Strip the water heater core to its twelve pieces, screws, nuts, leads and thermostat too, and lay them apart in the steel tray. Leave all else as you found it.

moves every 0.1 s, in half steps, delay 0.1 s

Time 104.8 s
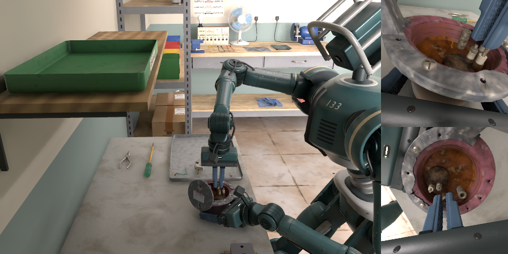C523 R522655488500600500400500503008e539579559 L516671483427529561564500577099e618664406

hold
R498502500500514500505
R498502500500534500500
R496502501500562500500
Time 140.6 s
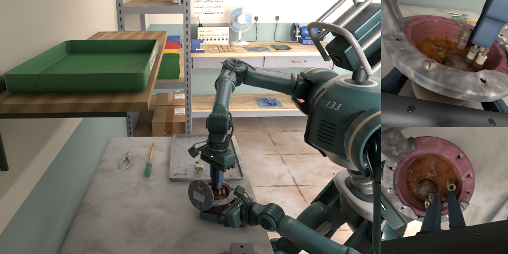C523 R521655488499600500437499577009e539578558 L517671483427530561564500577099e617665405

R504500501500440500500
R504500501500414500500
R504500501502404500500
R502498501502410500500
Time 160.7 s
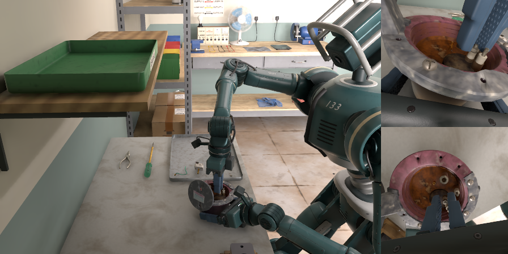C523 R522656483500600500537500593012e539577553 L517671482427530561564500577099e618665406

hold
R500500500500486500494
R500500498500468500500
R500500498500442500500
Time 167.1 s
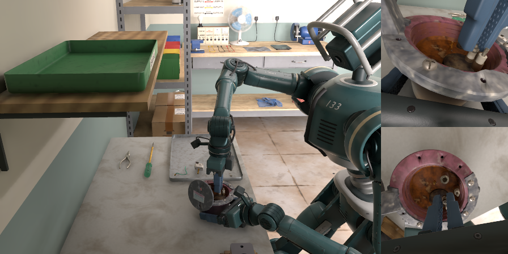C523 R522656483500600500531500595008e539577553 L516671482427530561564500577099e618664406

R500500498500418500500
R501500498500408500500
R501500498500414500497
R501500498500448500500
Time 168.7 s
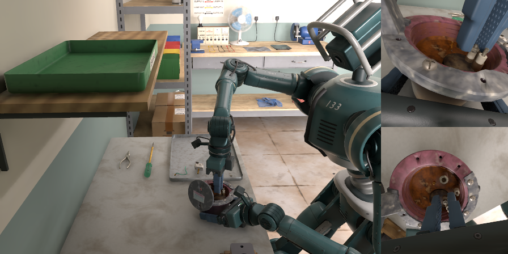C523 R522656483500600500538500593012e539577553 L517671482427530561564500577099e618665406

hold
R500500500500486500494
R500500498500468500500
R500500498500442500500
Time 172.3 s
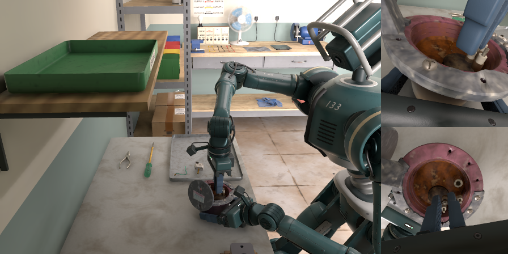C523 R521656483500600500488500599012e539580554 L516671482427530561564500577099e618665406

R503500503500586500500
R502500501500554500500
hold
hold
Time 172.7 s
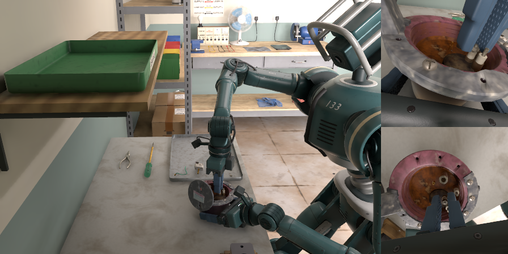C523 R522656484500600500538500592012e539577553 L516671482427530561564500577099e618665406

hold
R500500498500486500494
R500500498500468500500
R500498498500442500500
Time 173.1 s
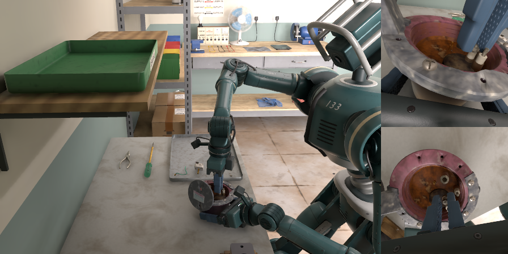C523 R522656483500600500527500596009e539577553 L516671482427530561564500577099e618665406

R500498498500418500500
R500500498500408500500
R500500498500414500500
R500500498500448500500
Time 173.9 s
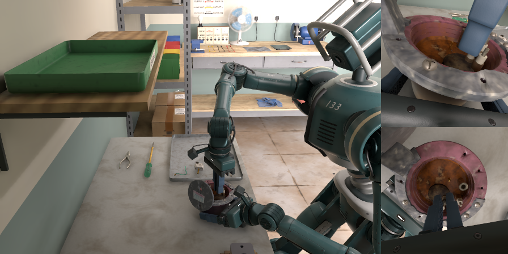C523 R522656483500600500456500590008e538581554 L516671482426530561564500577099e618665406

R499500502500532500500
R500500502500558500500
R499500502500582500500
R501500504500592500500e503482497
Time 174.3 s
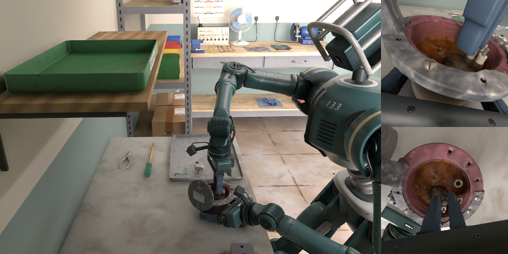C523 R522656483500600500488500599013e539580554 L516671482427530561564500577099e618665406

R501498504500586500500
R502498501500552500500
R502500500500518500500
hold
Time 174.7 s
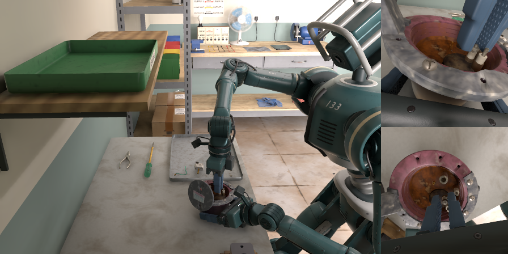C523 R522656484500600500538500593013e539577553 L517671482427530561564500577099e618665406

hold
R500500500500486500494
R500500498500468500500
R500500498500442500500
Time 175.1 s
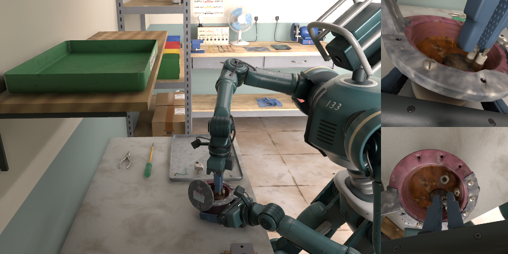C523 R522656483500600500531500595009e539577553 L517671482427530561564500577099e618665406

R499500496500418500500
R499500496500408500500
R500500498500414500497
R500500498500446500500
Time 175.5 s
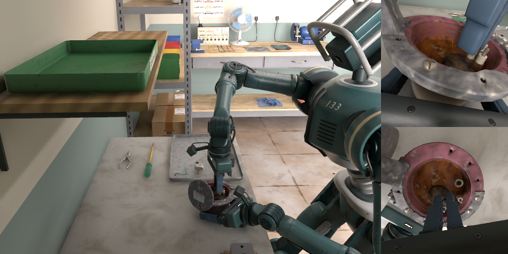C523 R522656483500600500471500596008e539580553 L517671482427530561564500577099e618665406

R500500500
hold
hold
R500500500500514500505
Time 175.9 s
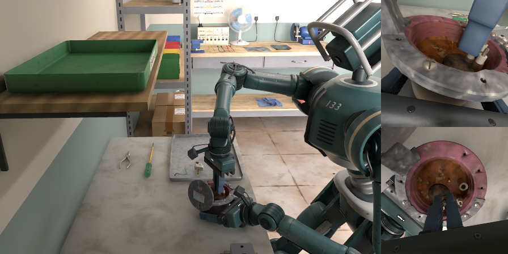C523 R522656482500600500456500590007e538581553 L516671482426530561564500577099e618665406

R499500502500532500500
R499500502500558500500
R501500504500582500500
R503500503500590500500e503482497
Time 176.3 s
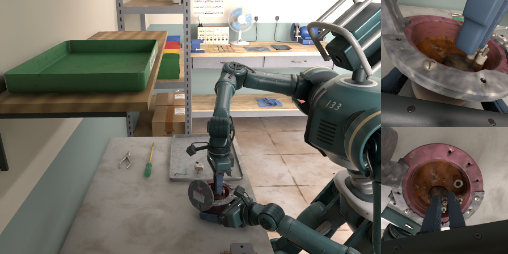C523 R521656483500600500488500599012e539580554 L516671482427530561564500577099e618665406

R501498504500586500500
R500498500500554500500
hold
R500500500500502500500
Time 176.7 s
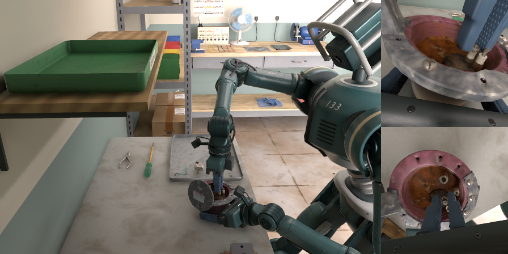C523 R522656483500600500538500593012e539577553 L516671482427530561564500577099e618665406

hold
R500500500500498500494
R500500500500486500500
R500500498500468500500
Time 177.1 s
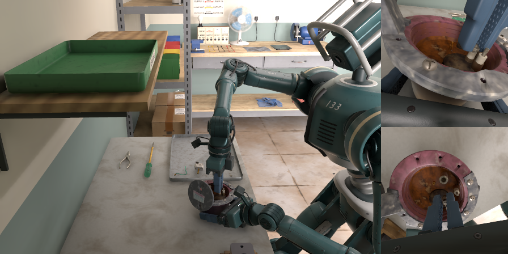C523 R522656483500600500536500593008e539577553 L516671482427530561564500577099e618665406

R500500498500442500500
R501500498500420500500
R501500498500410500500
R501500498500414500500
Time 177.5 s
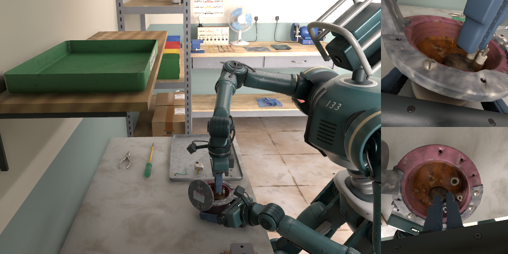C523 R522656483500600500488500599008e539579553 L517671482427530561564500577099e618665406

R500500498500446500500
R500500500
hold
hold
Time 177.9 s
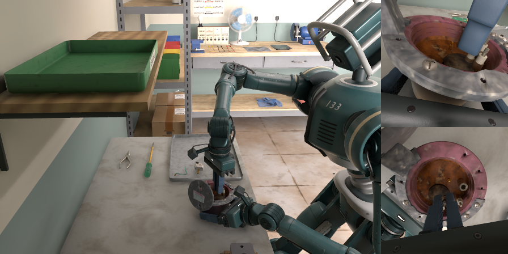C523 R522656482500600500456500590008e538581554 L517671483427530561564500577099e618665406

R500500502500514500505
R500500502500532500500
R500500502500558500500
R499500502500580500500e503484497
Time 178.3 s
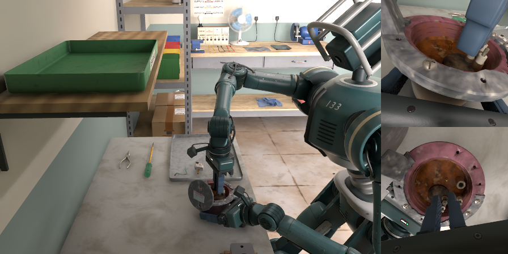C523 R522656483500600500473500596013e538580554 L517671482427530561564500577099e618665406

R501500504500592500500
R500498502500586500500
R500500502500554500500
hold
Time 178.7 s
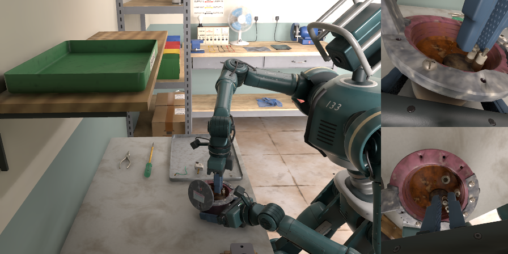C523 R522656483500600500535500594013e539577553 L517671482427530561564500577099e618665406

hold
hold
R500500500500486500494
R500500498500468500500
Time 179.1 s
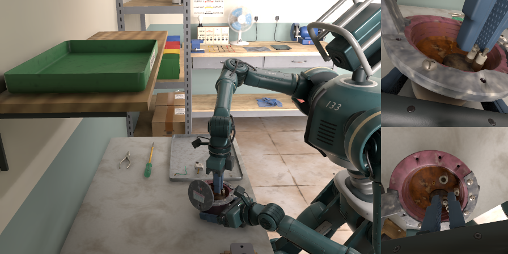C523 R522656483500600500534500594009e539577553 L517671482427530561564500577099e618665406

R500500498500442500500
R499500496500418500500
R501500498500408500497
R501500498500414500500
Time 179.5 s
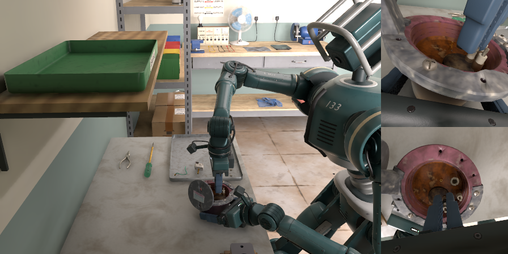C523 R522656483500600500488500599008e539579553 L517671482427530561564500577099e618665406

R502500500500446500500
R500500500
hold
hold
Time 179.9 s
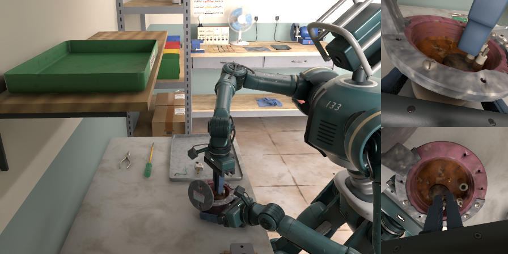C523 R522656482500600500456500590007e538581554 L517671483427530561564500577099e618665406

R500500502500514500505
R500500502500532500500
R499500502500558500500
R499500502500582500500e503482495
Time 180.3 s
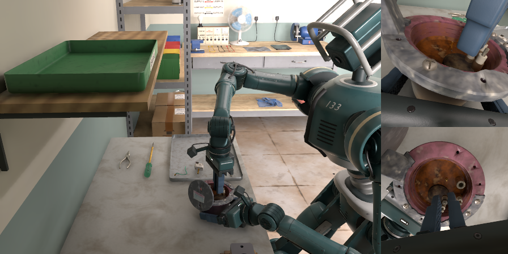C523 R522656483500600500473500596012e539580554 L517671482427530561564500577099e618665406

R500500502500592500500
R502498501500586500500
R500500502500554500500
hold
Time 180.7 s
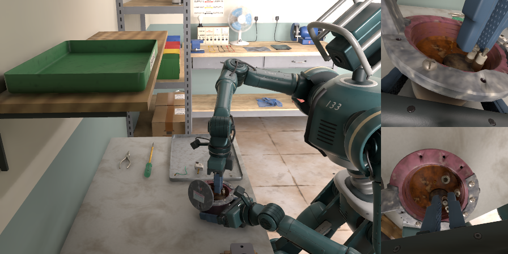C523 R522656483500600500535500594012e539577553 L516671482427530561564500577099e618665406

hold
hold
R502500500500486500494
R502500500500468500500
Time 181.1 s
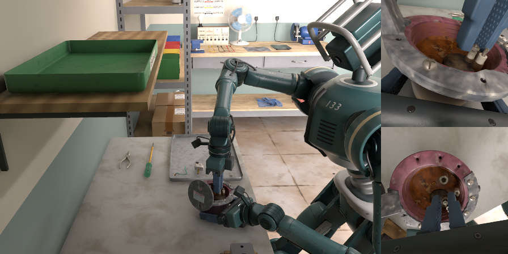C523 R522656483499600500537500593012e539577553 L516671482427530561564500577099e618665406

R500500498500442500500
R500500498500418500500
R499500496500408500500
R500500498500414500500
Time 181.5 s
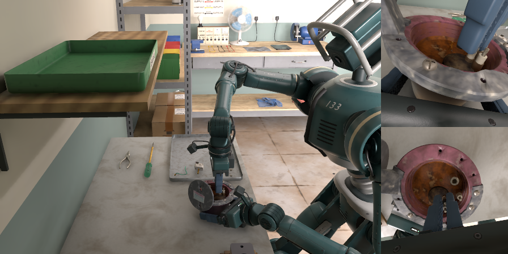C523 R522656483500600500479500598008e539580554 L517671482427530561564500577099e618665406

R500500498500448500500
R500500500500482502500
hold
R500500500500500500500
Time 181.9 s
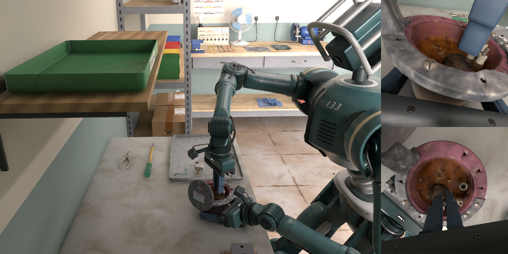C523 R522656482499600500456500590008e538581554 L516671482426530561564500577099e618665406

hold
hold
R500500500500514500505
R499500502500532500500
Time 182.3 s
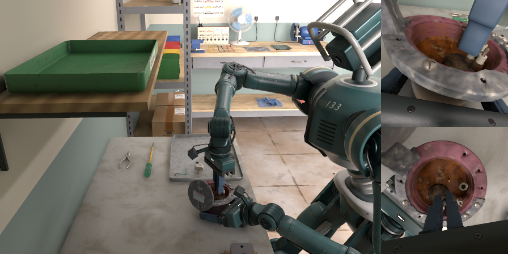C523 R522656483500600500460500592011e538580554 L516671482426530561564500577099e618665406

R499500502500558500500
R501500504500582500500
R501500504500592500500
R500498502500586500500e503482497
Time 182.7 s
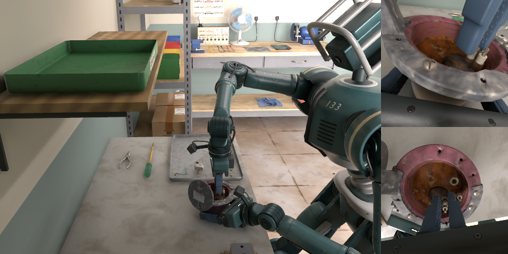C523 R522656483500600500506500600013e539579554 L516671482427530561564500577099e618665406

R500498502500554500500
hold
hold
hold
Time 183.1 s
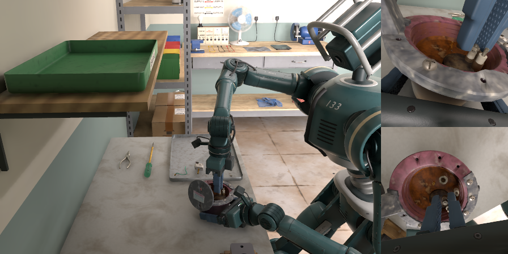C523 R522656484500600500538500593013e539577553 L517671482427530561564500577099e618664406

R500500498500486500494
R500500498500468500500
R501500498500442500500
R501500498500418500500
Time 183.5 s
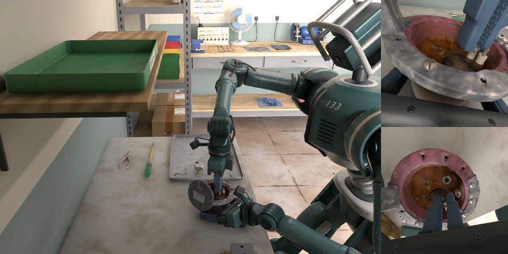C523 R522656483500600500514500599008e539578553 L517671482427530561564500577099e618664406

R501500498500408500500
R501500498500414500497
R500500498500448500500
R500500500500482500500
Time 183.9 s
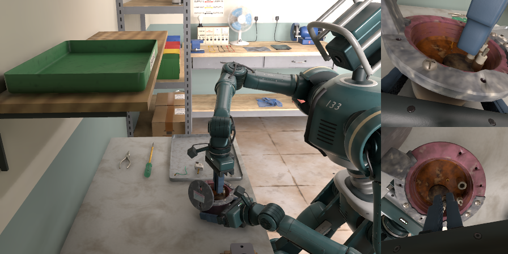C523 R522656482500600500458500591007e538581554 L517671483427530561564500577099e618664406

hold
hold
R500500502500514500505
R500500502500532500500
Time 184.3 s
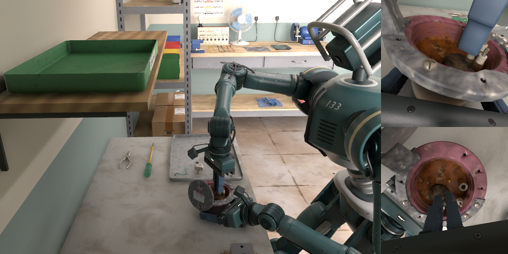C523 R522656483500600500458500591009e538581554 L517671483427530561564500577099e618664406

R500500502500558500500
R499500502500582500500
R499500502500592500500e503484497
R500500502500586500500
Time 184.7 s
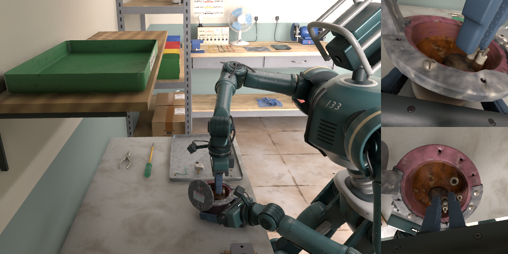C523 R522656483500600500506500600012e539580554 L517671482427530561564500577099e618664406

R502498501500552500500
R500500502500518500500
R500500500
hold
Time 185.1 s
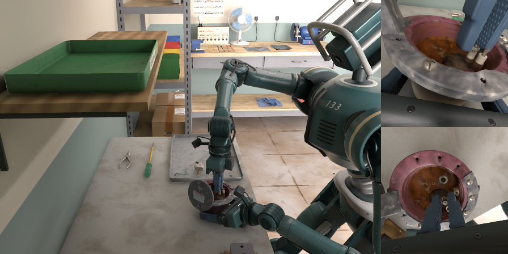C523 R522656484499600500538500592012e539577553 L517671482427530561564500577099e618665406

R500500500500496500487
R500500500500486500500
R500500498500470500500
R500500498500442500500
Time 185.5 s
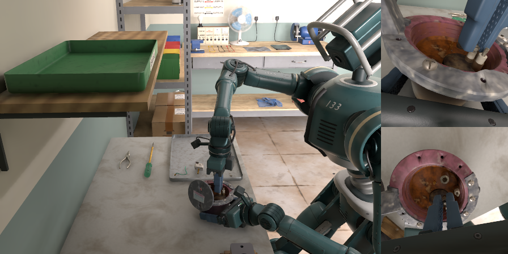C523 R522656483500600500531500595008e539578553 L517671482427530561564500577099e618665406

R500500498500418500500
R500500498500408500500
R501498498500414500500
R500494498500448500500
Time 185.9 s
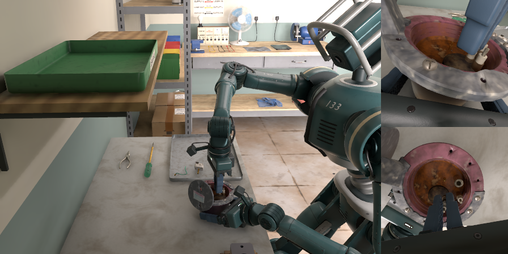C523 R522656483500600500464500593007e538581554 L517671483427530561564500577099e618665406

R500490500500482500500
R500490500
hold
hold
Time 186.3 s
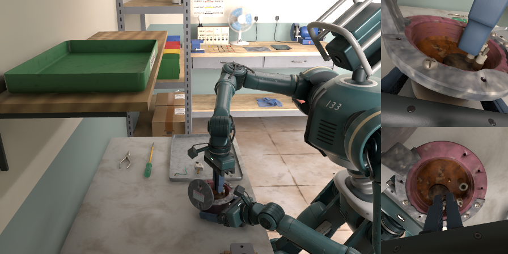C523 R522656483500600500456500590007e538581554 L516670483427529561564500577099e618665406

R500498500500514500510
R500504502500532500505
R500504502500558500500
R501504504500580500500e503484495
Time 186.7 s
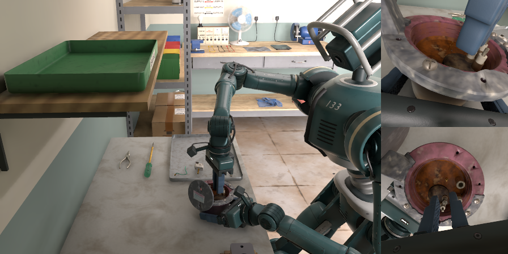C523 R522656483500600500473500596017e538580554 L517671482427530561564500577099e618665406

R501502504500590500500
R501500504500588498500
R500500502500554498500
R500500500500518500500
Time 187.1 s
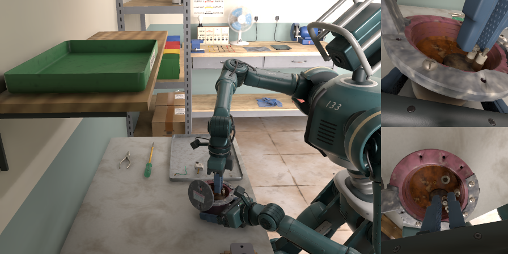C523 R522656483500600500537500593012e539577554 L517671482427530561564500577099e618665406

hold
hold
hold
hold
R500500500500486500488
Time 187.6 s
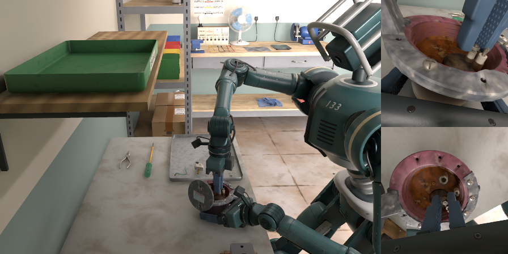C523 R522656483500600500538500593012e539577553 L517671482427530561564500577099e618665406

R500500500500468500500
R500500498500442500500
R500500498500420500500
R501500498500410500500
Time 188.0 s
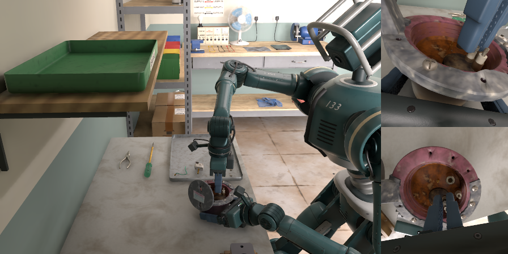C523 R522656483500600500505500600007e539578554 L517671482427530561564500577099e618665406

R501498496500414502500
R500494498500446502500
R500490500
R500492500500498500500
